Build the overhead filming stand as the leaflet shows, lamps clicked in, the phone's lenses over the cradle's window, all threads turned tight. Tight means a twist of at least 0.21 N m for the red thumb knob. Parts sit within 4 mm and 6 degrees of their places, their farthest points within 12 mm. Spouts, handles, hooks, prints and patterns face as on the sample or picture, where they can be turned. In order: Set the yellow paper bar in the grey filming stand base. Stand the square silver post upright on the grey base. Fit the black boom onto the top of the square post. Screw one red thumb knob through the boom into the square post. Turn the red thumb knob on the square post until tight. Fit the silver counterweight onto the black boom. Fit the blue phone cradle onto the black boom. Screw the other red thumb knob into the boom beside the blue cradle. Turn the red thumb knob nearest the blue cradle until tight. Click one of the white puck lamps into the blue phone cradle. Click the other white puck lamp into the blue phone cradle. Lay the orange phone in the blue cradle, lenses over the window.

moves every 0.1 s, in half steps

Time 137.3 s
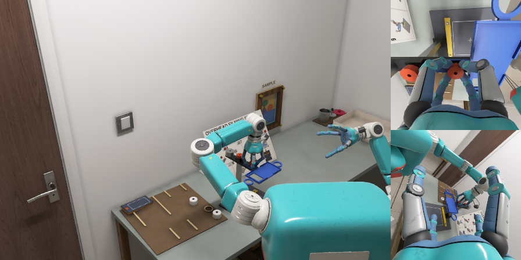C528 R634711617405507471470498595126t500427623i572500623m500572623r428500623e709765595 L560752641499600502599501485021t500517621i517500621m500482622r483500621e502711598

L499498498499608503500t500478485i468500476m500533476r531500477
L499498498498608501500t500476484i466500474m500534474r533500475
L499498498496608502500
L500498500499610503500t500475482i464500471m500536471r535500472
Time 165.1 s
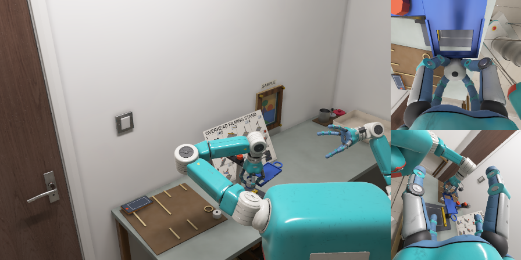C528 R635711617405507471470498595126t500427623i572500623m500572623r428500623e709765595 L554756610496599513600504499031t500521621i523500622m500476622r478500621e486710586

L499502503491500500500
L499492507491500500500
L502486508490498498500
L501482506490498498500
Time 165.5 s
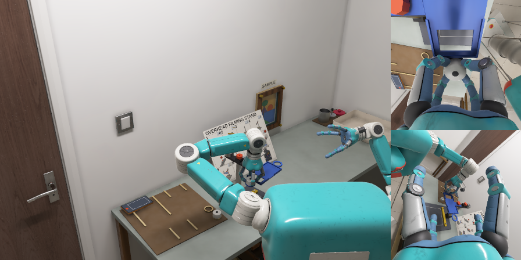C528 R634711617405507471470498595126t500427623i572500623m500572623r428500623e709765595 L554753611497600506600503499032t500521621i522500622m500476622r477500622e487710586

L500482504491500500500
L501486502r543500464
hold
L499496498
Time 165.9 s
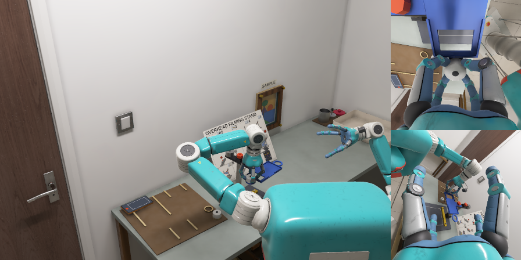C528 R634711617405507471470498595126t500427623i572500623m500572623r428500623e709765595 L554751612498600502600502499032t500521621i522500622m500476622r477500622e488709587

hold
L499498498t500474485i464500476m500537476r536500476
L499500498502500499500t500491496i486500494m500515494r514500494
L499502498504500500500t500501500i501500500m500499500r500500501
L500502496504500500500t500502500i502500500m500498500r499500500
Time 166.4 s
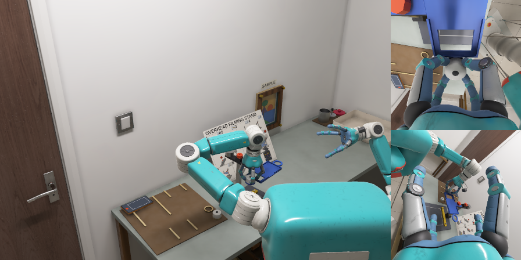C528 R634711617405507471470498595126t500427623i572500623m500572623r428500623e709765595 L554752612498600504600502499036t500524622i525500623m500475623r476500623e488710587

L500502496504500500500t500503500i502500500m500498500r498500500
L501496497t500503499i503500499m500497499r497500499
L500490500502500499500t500513500i513500500m500488500r487500500
L500472500t500512501r486500500
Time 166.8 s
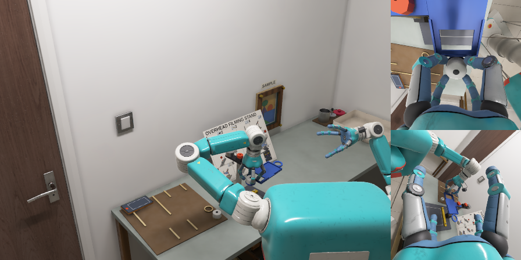C528 R634711617405507471470498595126t500427623i572500623m500572623r428500623e709765595 L554751612498600506600502499050t500532622i531500623m500468623r469500623e488709586

L496456500502496499500r490500501
L483454501508486494500t500504501
L468460506514476492500
L450478510516470493500e459488448
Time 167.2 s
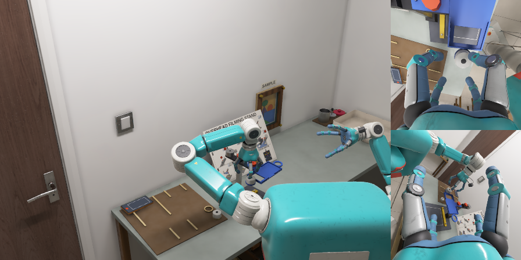C528 R634711617405507471470498595126t500427623i572500623m500572623r428500623e709765595 L549742613501599513599497512063t500538623i538500623m500462623r461500623e484706582

L440494514517468494500e456494443
L439516515515466495500
L441538516511466495500
L446560512506466495500
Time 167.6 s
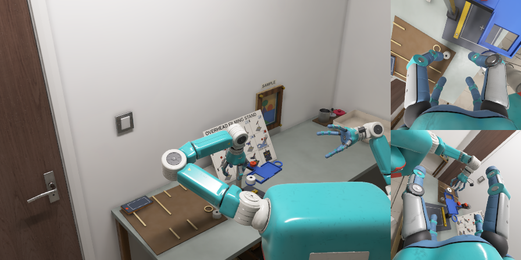C528 R634711617405507471470498595126t500427623i572500623m500572623r428500623e709765595 L536748617500597523593491537063t500538623i538500623m500462623r461500623e475707570

L451576507506464495500
L455588503505464496500
L459594501502464495500
L461596500498464495500
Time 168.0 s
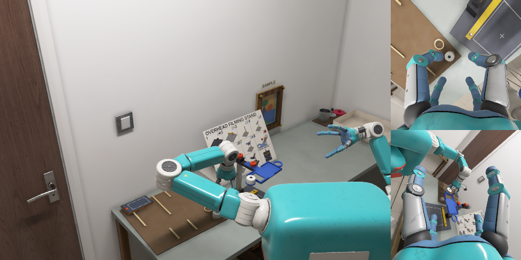C528 R634711617405507471470498595126t500427623i572500623m500572623r428500623e709765595 L526768618498597524578487561063t500538623i538500623m500462623r461500623e470713563

L464596499495466494500
L469592499489468494500e497528503
L473582499481470493500
L480568500480474494500
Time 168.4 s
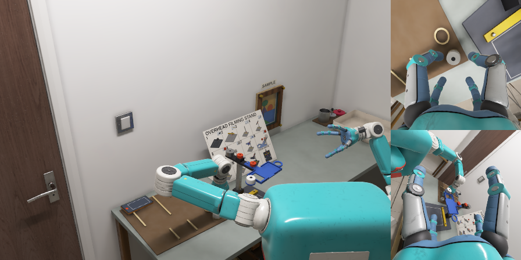C528 R634711617405507471470498596126t500427623i572500623m500572623r428500623e709765595 L519788618498599512560491579063t500538623i538500623m500462623r461500623e468720563

L487558500478480495500
L491540500482484495500
L496526500488490497500
L499512498493494499500
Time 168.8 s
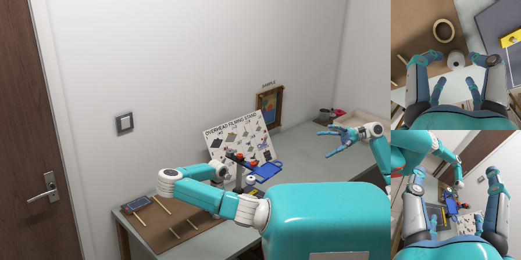C528 R634711617405507471470498596126t500427623i572500623m500572623r428500623e709765595 L518797618501600500552500586063t500538623i538500623m500462623r461500623e470725567

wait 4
L500496500
hold
L500496500
hold
hold
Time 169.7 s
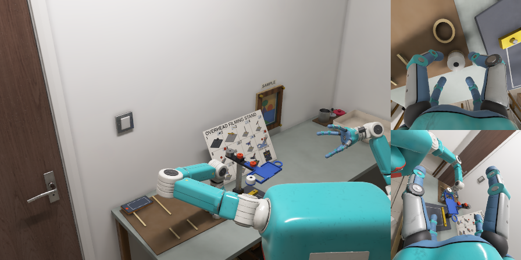C528 R634711617405507471470498595126t500427623i572500623m500572623r428500623e709765595 L518797619501600500551500586063t500538623i538500623m500462623r461500623e470725567

L501510497t500496500i496500500m500504500r504500500
L501522497t500495500r505500500
L501526497t500495500i496500500m500504500r505500500
L500524496t500495500i496500500m500504500r505500500
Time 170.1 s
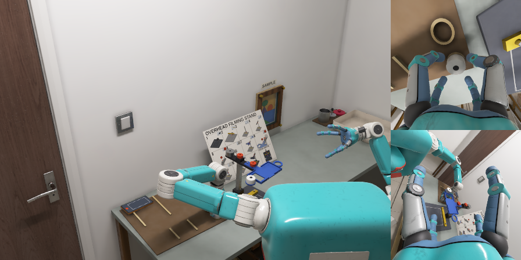C528 R634711617405507471470498595126t500427623i572500623m500572623r428500623e709765595 L518801619501600500551500586055t500534623i535500623m500465623r465500623e470727568

L500516496t500495500i496500500m500504500r505500500
L499508498t500495500i496500500m500504500r505500500
Lt500495500i496500500m500504500r505500500
Lt500495500i496500500m500504500r505500500
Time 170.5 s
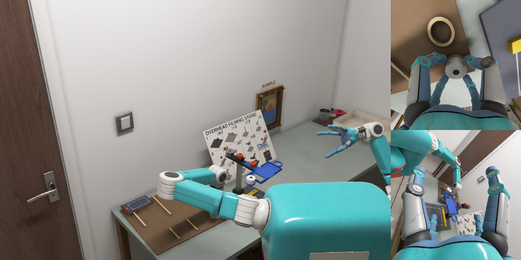C528 R634711617405507471470498595126t500427623i572500623m500572623r428500623e709765595 L518804618501600500551500586045t500528623i531500623m500470623r471500623e470729568

Lt500495500i496500500m500504500r505500500
Lt500495500i496500501m500504501r505500500
Lt500495500i496500501m500504501r505500500
Lt500500499i495500500m500505500r503500500
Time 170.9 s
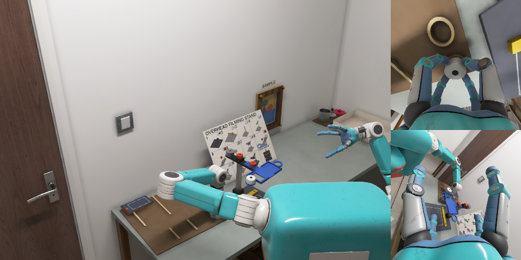C528 R634711617405507471470498595126t500427623i572500623m500572623r428500623e709765595 L518804618501600500551500586037t500523624i526500624m500473624r475500624e470729568

Li494500500m500501500r500500499
Lt500491497i490500496m500511496r511500496
Lt500477489i471500484m500530484r530500483
Lt500472484i464500475m500537475r538500475
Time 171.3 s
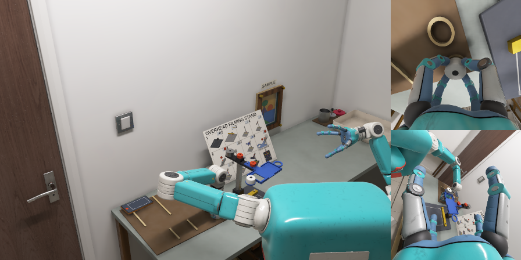C528 R634711617405507471470498595126t500427623i572500623m500572623r428500623e709765595 L518804618501600500551500586033t500522623i523500623m500475623r476500623e470729568

Li465500476m500537476
Li465500477m500536477r536500476
L501498497i466500478
Lt500474485
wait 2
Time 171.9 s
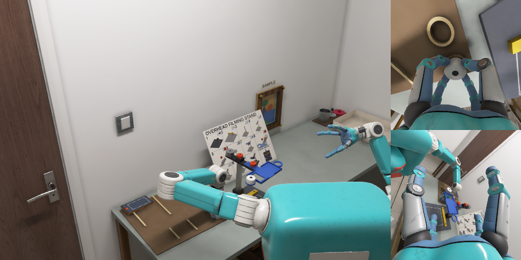C528 R634711617405507471470498595126t500427623i572500623m500572623r428500623e709765595 L518804618501600500551500586032t500521623i523500623m500476623r477500623e470729568

L499476498502500499500
L501454497504498498500
L504442498512492501500
L509440500521484503500
